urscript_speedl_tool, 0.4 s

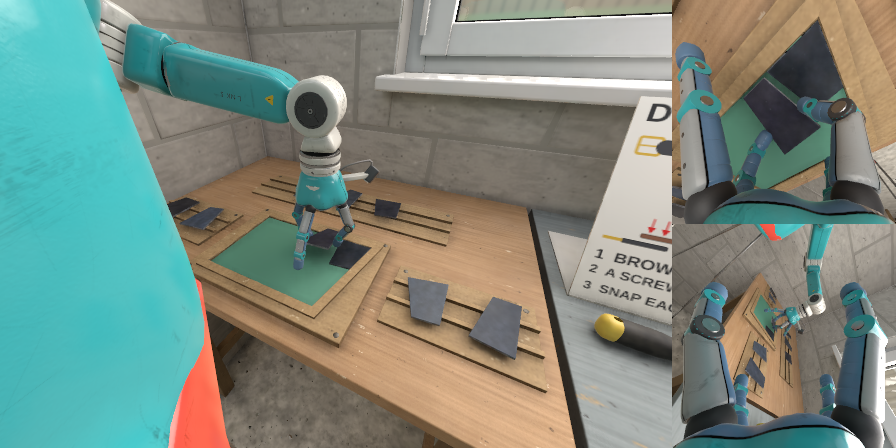R 262 107 -9, -84 7 54, 51 -27 82, 126, tips 0 -73 123, 72 0 123, 0 72 123, -72 0 123. L -24 274 359, 0 100 -1, 91 0 -42, 40, tips 0 26 123, 88 0 115, 0 -27 123, -81 0 119. Base. Head 54 34. Camera 313, 0 57 82, 100 0 0

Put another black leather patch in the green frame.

speedl(in_tool([0.000, 0.000, 0.000, 0.00, 0.00, 0.00]), a=5) # right
rq_move(0) # right
set_thumb([0.000, 0.000, 0.000]) # right
set_index([0.000, 0.000, 0.000]) # right
set_middle([0.000, 0.000, 0.000]) # right
set_ring([0.000, 0.000, 0.000]) # right
speedl(in_tool([-0.005, -0.003, 0.011, 0.01, -0.07, 0.00]), a=5) # left
rq_move(204) # left
set_thumb([0.000, 0.000, 0.000]) # left
set_index([0.000, 0.000, 0.000]) # left
set_middle([0.000, 0.000, 0.000]) # left
set_ring([0.000, 0.000, 0.000]) # left
set_base([0.000, 0.000, 0.000])
set_head([0.00, 0.00])
